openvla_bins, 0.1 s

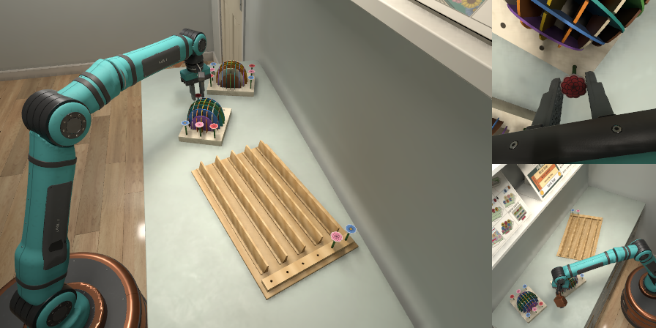R -199 -283 1273, -2 71 71, -80 41 -43, 29. Base. Camera 792, 2 -70 -71

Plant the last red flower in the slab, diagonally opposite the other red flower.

128 128 128 128 128 128 63 128 128 128
